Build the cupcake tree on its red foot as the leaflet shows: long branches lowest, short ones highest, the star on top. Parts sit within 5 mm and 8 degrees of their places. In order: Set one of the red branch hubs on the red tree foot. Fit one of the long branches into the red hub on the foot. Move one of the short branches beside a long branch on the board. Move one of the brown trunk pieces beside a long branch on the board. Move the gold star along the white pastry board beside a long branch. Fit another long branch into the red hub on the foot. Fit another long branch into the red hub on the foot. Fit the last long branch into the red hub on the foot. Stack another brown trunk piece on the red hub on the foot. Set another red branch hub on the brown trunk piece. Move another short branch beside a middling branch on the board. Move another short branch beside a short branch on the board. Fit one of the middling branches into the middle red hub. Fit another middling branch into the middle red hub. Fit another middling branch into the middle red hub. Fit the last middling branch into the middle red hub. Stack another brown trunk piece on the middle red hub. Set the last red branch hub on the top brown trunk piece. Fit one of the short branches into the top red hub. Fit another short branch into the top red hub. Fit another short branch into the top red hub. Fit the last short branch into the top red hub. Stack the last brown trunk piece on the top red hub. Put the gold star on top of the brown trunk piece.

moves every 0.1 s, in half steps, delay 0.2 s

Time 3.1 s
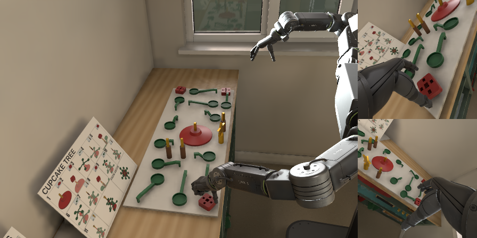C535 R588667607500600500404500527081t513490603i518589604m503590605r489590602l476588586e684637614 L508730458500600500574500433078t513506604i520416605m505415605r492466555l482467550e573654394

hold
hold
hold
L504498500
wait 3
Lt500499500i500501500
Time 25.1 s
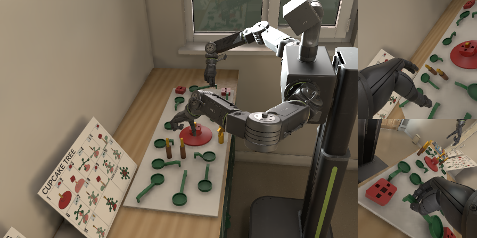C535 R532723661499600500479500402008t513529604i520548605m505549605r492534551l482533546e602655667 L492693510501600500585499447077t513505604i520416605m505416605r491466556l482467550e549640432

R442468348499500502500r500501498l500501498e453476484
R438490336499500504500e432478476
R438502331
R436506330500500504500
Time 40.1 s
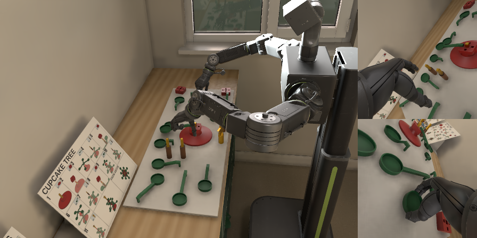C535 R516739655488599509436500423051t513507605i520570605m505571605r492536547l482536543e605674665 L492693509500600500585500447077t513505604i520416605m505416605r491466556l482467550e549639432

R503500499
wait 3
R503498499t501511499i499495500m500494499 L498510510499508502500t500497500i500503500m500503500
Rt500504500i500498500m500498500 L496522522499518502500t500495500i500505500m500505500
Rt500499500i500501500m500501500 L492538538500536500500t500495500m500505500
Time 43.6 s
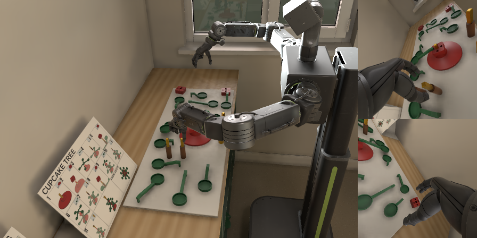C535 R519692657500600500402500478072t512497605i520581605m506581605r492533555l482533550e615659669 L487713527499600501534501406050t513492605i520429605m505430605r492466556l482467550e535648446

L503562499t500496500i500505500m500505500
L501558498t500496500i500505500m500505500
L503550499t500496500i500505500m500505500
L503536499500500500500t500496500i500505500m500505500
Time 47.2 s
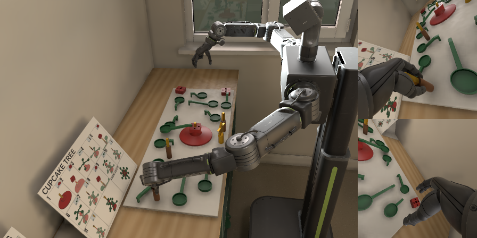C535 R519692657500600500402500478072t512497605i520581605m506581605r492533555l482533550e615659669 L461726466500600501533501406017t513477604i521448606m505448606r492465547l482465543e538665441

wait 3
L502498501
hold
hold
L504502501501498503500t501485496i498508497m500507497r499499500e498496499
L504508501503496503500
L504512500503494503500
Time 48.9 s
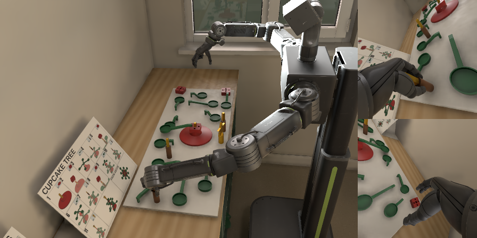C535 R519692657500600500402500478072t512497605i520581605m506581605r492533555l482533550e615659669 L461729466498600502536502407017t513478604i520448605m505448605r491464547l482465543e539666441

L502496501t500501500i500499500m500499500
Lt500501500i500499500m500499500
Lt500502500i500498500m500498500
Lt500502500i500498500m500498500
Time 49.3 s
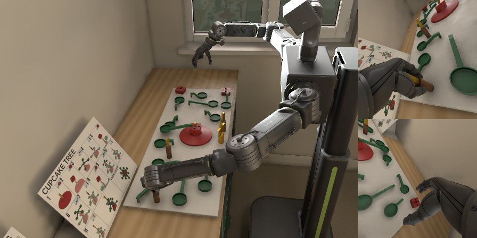C535 R519692657500600500402500478072t512497605i520581605m506581605r492533555l482533550e615659669 L461729466498600502536502407020t513479605i520447605m505447606r491464547l482465543e539665441

Lt500505500i500493500m500493500r500501501l500500501
L503494499t500510500i500488500m500488500r500501504l500501503
L503476499t500507500r500501503
L504456500r501502503l501502503
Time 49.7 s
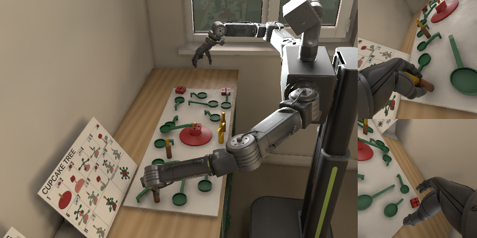C535 R519692657500600500402500478072t512497605i520581605m506581605r492533555l482533550e615659669 L461729466498600502536502407028t513482605i520443605m505442606r491465548l481465544e539665441

L504430500r500501504l501501503
L507418498m501499500
L515426510l501501502
L527446525500498500500r500500502l500500501e521470474
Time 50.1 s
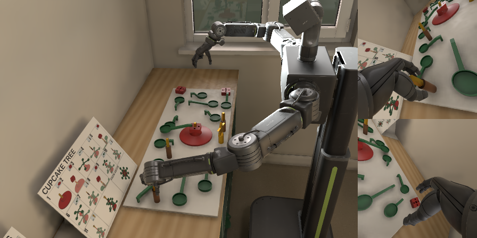C535 R519692657500600500402500478072t512497605i520581605m506581605r492533555l482533550e615659669 L461721466498600502536502407042t513488605i520434605m505433606r492466553l482467548e540661438

L546468554500492500500l500500501e537474465
L568482579500486500500e546476457
L590490602501480498500l500500501e551480455
L603492618503476499500e549480461
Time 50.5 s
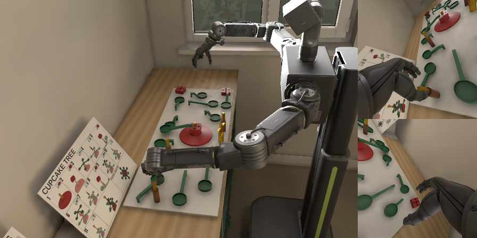C535 R519692657500600500402500478072t512497605i520581605m506581605r492533555l482533550e615659669 L466713471498600501538502408043t513488605i520434605m506433606r491466555l482467549e546657432

L608492626503470499500e536480473
L611492630503468499500
L611492630503466499500
L611492630503466499500
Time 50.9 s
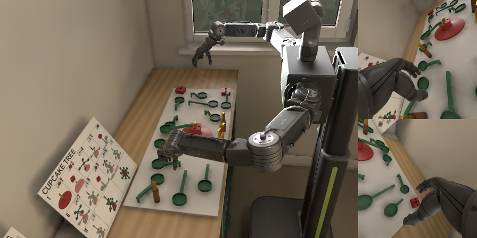C535 R519692657500600500402500478072t512497605i520581605m506581605r492533555l482533550e615659669 L479712487498600500549501413043t513488605i520434605m506433606r491466555l482467550e552654428

L611492630503464499500
L610492629503464499500
L608492628503464499500e427484569
L606492628503464499500e412484591
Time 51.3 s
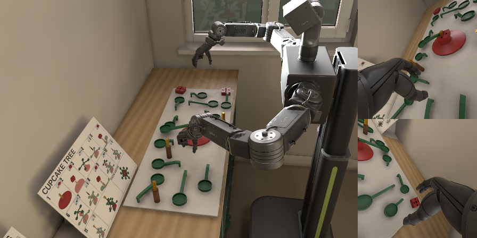C535 R519692657500600500402500478072t512497605i520581605m506581605r492533555l482533550e615659669 L498711509498600499565500424043t513488605i520434605m506433606r491466555l482467550e551651428

L605492625503468499500e405484616
L602492620503470499500e406486636
L593492606503476499500e421472641
L579494590503482499500e441456640
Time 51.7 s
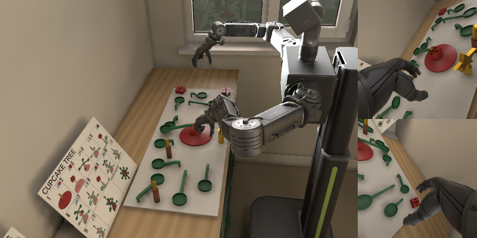C535 R519692657500600500402500478072t512497605i520581605m506581605r492533555l482533550e615659669 L515710530499600499579500439043t513488605i520434605m506433606r491466555l482467550e538649442

L560496568503488499500e464448619
L544498547e481450591
L527498525500496500500
hold
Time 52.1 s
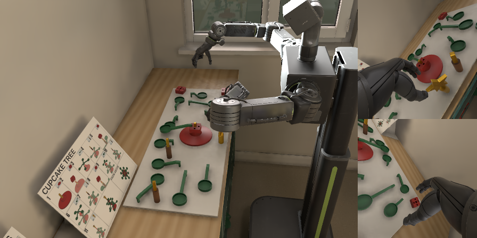C535 R519692658500600500402500478072t512497605i520581605m506581605r492533555l482533550e615659669 L530709548500600500586500449043t513488605i520434605m506433606r491466555l482467550e526641469

hold
L501498498
hold
hold
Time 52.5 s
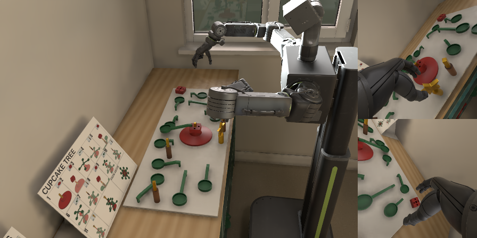C535 R519692657500600500402500478072t512497605i520581605m506581605r492533555l482533550e615659669 L532709550500600499587500450043t513488605i520434605m506433606r491466555l482467550e525639472

hold
hold
L501500496
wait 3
L501510496t500495500i500505500m500506500e499500502
L503524497e496502509
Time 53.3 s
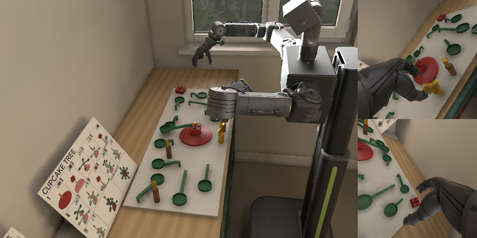C535 R519692657500600500402500478072t512497605i520581605m506581605r492533555l482533550e615659669 L532709550500600499587500450043t513488605i520434605m506433606r491466555l482467550e525639472

L503540497t500495500i499505500m500506500e495504519
L503552497t500495500i499505500m500506500e492516522
L501556496t500496500i500505500m500506500
L501552496t500496500i500505500m500506500
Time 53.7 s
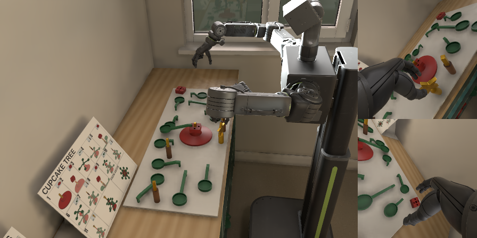C535 R519692657500600500402500478072t512497605i520581605m506581605r492533555l482533550e615659669 L532715550500600499587500450031t513483605i520440605m506440606r491466555l482467550e525640474

L501542496t500496500i500505500m500506500
L501530496t500495500i500505500m500506500
L503518497t500495500i500505500m500506500
L503508499t500495500i500505500m500506500
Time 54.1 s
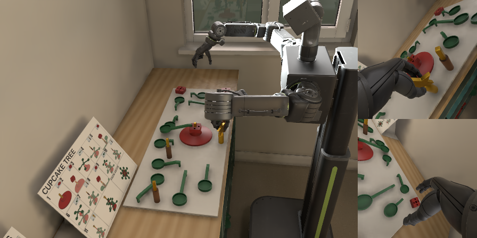C535 R519692657500600500402500478072t512497605i520581605m506581605r492533555l482533550e615659669 L532722550500600499587500450021t513479605i520445605m506446606r491466555l482467550e523644476

Lt500495500i500505500m500506500
Lt500495500i500505500m500506500
Lt500495500i500506500m500506499
Lt499499500i500506500m500501499
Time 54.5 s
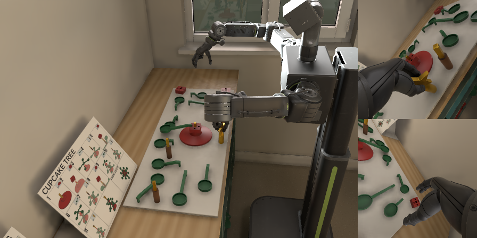C535 R519692657500600500402500478072t512497605i520581605m506581605r492533555l482533550e615659669 L532723550500600499587500450009t513474605i520451606m506453606r491466555l482467550e523646476

Lt500494498i499502499m499504498
Lt501487496i499503498m499506497r500500498l501499498
Lt502481494i498505497m499509496
Lr500500497
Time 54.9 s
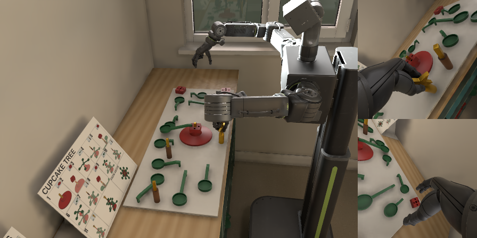C535 R519692657500600500402500478072t512497605i520581605m506581605r492533555l482533550e615659669 L532723550500600500587500450007t513473605i520453606m505455606r491466555l482467550e523646476

Li498508497m499510495l500500498
Lr500500498
L501488496t501484494i499508497r500500498l500500498
L501468496
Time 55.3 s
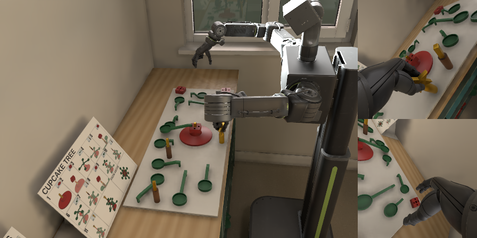C535 R519692657500600500402500478072t512497605i520581605m506581605r492533555l482533550e615659669 L532723550500600499587500450005t513472605i519453606m506455606r492466552l482467547e523646476

L491454484500504500500r500500498l501499498e514460469
L474450462500508500500e525454433
L449458432500516500500r500500498l500500498e543460386
R501498496 L425470403500522500500e562486346
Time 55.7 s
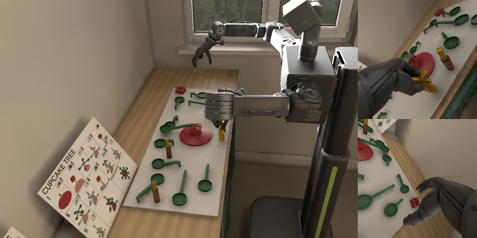C535 R519692658500600500402500478072t512497605i520581605m506581605r492533555l482533550e615659669 L530718548500600499586500449005t513472605i520453605m506455606r492466550l482466545e525641472

L410482381503530499500e585524325
L400492368502534501500r500499499l500499499e598548330
L403496361502538501500e607562348
L412498354499540502500e606558378
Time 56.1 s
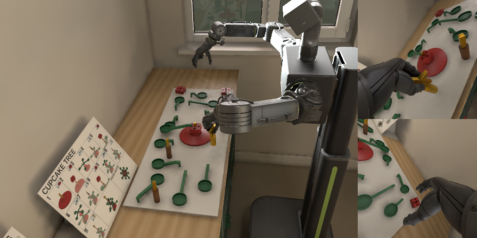C535 R519692657500600500402500478072t512497605i520581605m506581605r492533555l482533550e615659669 L517714530501600500577499436005t513472605i520453605m506455606r492466549l482466544e537642444

L430500345499542502500e606554399
L447500339499544502500r500499499e604548417
L469498334501544503500e602542434
L489498331501544503500
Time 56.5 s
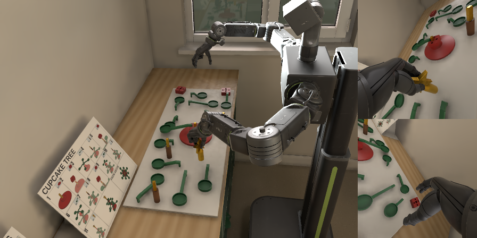C535 R519692657500600500402500478072t512497605i520581605m506581605r492533555l482533550e615659669 L505714509501600499563499422005t513472605i520453605m506455606r492466548l482465543e551649429

L506500331499542502500
L515502335500540500500
L519508349500534500500
L517518370498528499500
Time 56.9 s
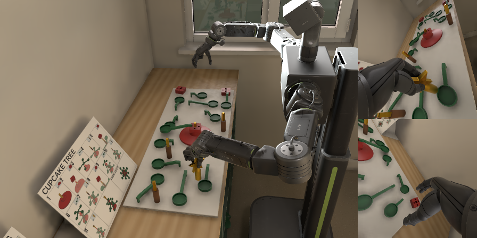C535 R519692657500600500402500478072t512497605i520581605m506581605r492533555l482533550e615659669 L502714481499600500543500410005t513472605i520453605m506455606r492465547l482465543e568656418

L515526399498520499500
L510532433496514499500
L508530462496510499500
hold
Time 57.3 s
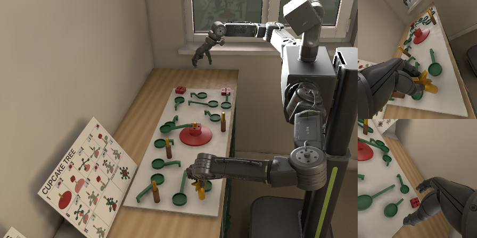C535 R519692657500600500402500478072t512497605i520581605m506581605r492533555l482533550e615659668 L504717460499600501529501404005t513472605i520453605m506455606r492465547l482465543e578660415

hold
hold
hold
hold
hold
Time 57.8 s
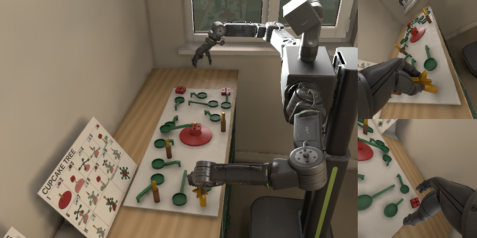C535 R519692657500600500402500478072t512497605i520581605m506581605r492533555l482533550e615659668 L505720456500600500526500403005t513472605i520453605m506455606r492465547l482465543e578660415

hold
L503498503
hold
hold
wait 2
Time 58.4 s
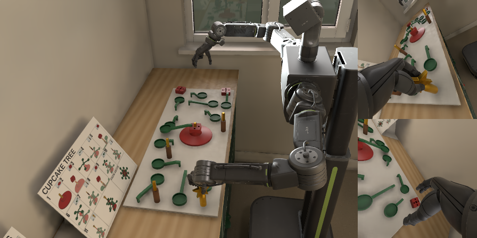C535 R519692657500600500402500478072t512497605i520581605m506581605r492533555l482533550e615659668 L505720457500600500526500403005t513472605i520453605m506455606r492465547l482465543e578660415

L504504501503510503500
L504510501504518506500
L506514502502518505500
L504516501500512504500
L502512501
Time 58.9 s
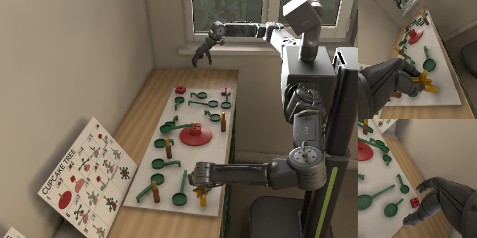C535 R519692657500600500402500478072t512497605i520581605m506581605r492533555l482533550e615659668 L505722457498600501519502402005t513472605i520453605m506455606r492465547l482465543e577660415

L502510501
hold
hold
hold
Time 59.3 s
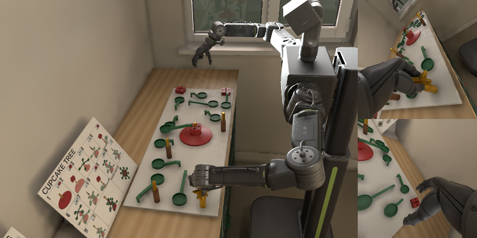C535 R519692657500600500402500478072t512497605i520581605m506581605r492533555l482533550e615659668 L505724457497600501517502401005t513472605i520453605m506455606r492465547l482465543e576660415

R495512490500490500500t500505500i500495500m500494500 L503500499t501492498i499504499m499505498
R488528481500480500500t500511500i500489500m500489500 Lt500499500i500500501m500501500
R478548468500462500500t500511500i500489500m500488500 L503498499t500501500i500499500m500499500
R472562460499444502500t500510500i500489500m500488500 Lt500501500i500498500m500498500
R468572454499428502500t500509500i500496500m500495500 Lt500502499i500498499m500498499
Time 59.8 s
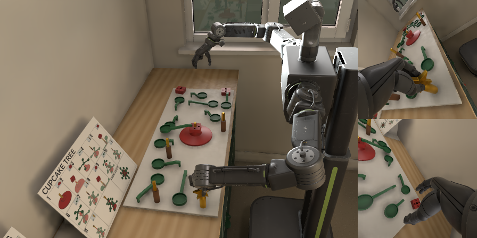C535 R518694656500600500404500474063t513501605i520577606m505577605r492533555l482533550e613659668 L505724457497600501517502401007t513473605i520453606m506455606r492465547l482465543e576660415

R465576451499416502500t500503500i500495500m500495500 Lt500502500i500497500m500497500
R466576449499408502500t500503500i500496500m500497500 L502498501t500508499i500492499m500489499r500501503l500500501
R466576449499406502500t500499500i500499500m500499500e396536463 L502494501t500512500i500487500m500485500l501502503
R466574449499408502500t500505499i500498499m500498499r500501499 L503476499i500487500m500486499r500502504l500502505
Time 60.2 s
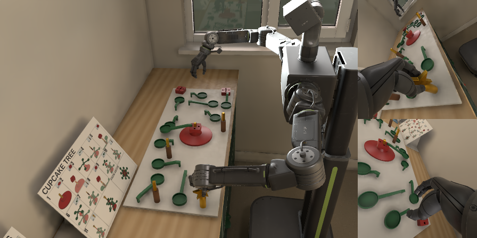C535 R513705649500600500420500441042t513512605i520567606m505566605r492533555l482533550e604664667 L505724457497600501517502401011t513475605i520451606m506452606r492465547l482465543e576660415

R467572451499416502500t500502500i500499500m500499500r500501500e394526447 L503452499t500505500r500501505l500501502
R470566455499428502500t500503500i500497500m500498500e399516445 L504422500500494500500m499497500l500500501
R474558460502442501500t500508499i500495500m500495500r500500499l500500499e415506447 L502404507500486500500l500500501
R480546469502458501500t500501500i501500500m500500501r499500500l500500501e434504454 L493414525500472500500
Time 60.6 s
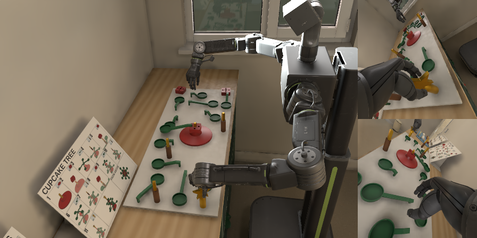C535 R506719640500600499466499406037t513515604i520564605m505564605r492534555l482533550e583671658 L505719457496600501517502401037t513485605i520437606m506437605r492467553l482467547e578660415

R485534477502472501500t500499500i500501500m500501500e452506463 L482438549501458498500r500500501
R492520486m500503500r500500501l500500501e472502479 L469480572501440498500l500500501
Ri500501500 L460514590501424498500l501500502
L457538597501412498500
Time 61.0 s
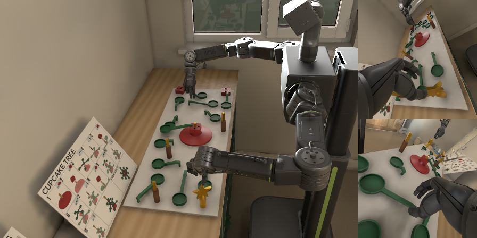C535 R502727634500600500489500401034t513517604i520563605m505563605r491534555l482533550e574672651 L503706462497600500534501406037t513485604i520436606m505436606r492467555l482467548e579659414

L456550599503406499500
L460558596504408501500e416482535
L461562592504412501500e401480546
L464562583505426504500e396484555
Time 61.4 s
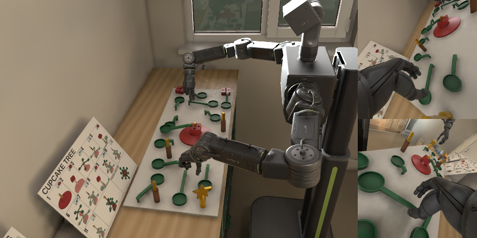C535 R502728634500600500490500400036t513515604i520563605m505564605r492534556l482533550e573671651 L496713476500600498575498434037t513485604i520436606m505436606r492467555l482467550e569657417

L471562570503440503500
L479556550503456503500
L489548530501470503500
L497530514
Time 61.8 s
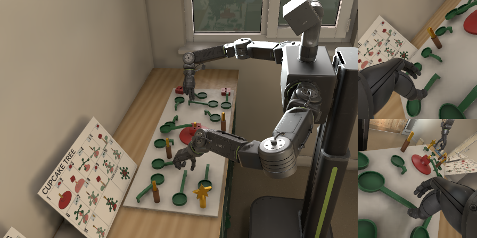C535 R502728634500600500490500400036t513515604i520564605m505564605r492534556l482533550e574671651 L490723490501600500595499470037t513485604i520436606m505436606r492467555l482467550e554655426

hold
hold
L502502501
hold
